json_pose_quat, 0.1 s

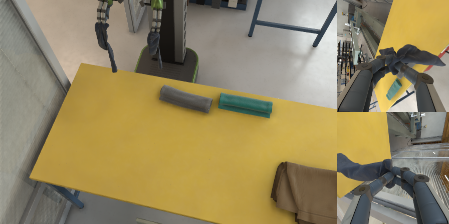R 433 -175 1169, 91 2 -40, 40 0 91, 0, tips 0 -7 145, 12 6 147, -12 6 147. L 412 84 1147, 82 11 -57, -52 -30 -80, 0, tips 0 10 145, 12 -5 147, -12 -5 147. Base. Camera 1448 435 2328, -45 -14 -88, -23 97 -3
{"right": {"position": [0.433, -0.175, 1.169], "rotation": [0.381, 0.588, 0.597, 0.391], "gripper": 0.000, "thumb": [0.000, -0.007, 0.145], "index": [0.012, 0.006, 0.147], "middle": [-0.012, 0.006, 0.147]}, "left": {"position": [0.412, 0.084, 1.147], "rotation": [0.311, -0.729, 0.502, -0.346], "gripper": 0.000, "thumb": [0.000, 0.010, 0.145], "index": [0.012, -0.005, 0.147], "middle": [-0.012, -0.005, 0.147]}, "base": [0.000, 0.000, 0.000]}

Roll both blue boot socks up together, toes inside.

{"right": {"position": [0.467, -0.165, 1.177], "thumb": [0.000, 0.009, 0.137], "index": [0.012, -0.008, 0.141], "middle": [-0.012, -0.006, 0.141]}, "left": {"position": [0.429, 0.097, 1.174], "rotation": [0.330, -0.700, 0.510, -0.375], "thumb": [0.000, -0.007, 0.137], "index": [0.012, 0.008, 0.140], "middle": [-0.012, 0.008, 0.141]}}
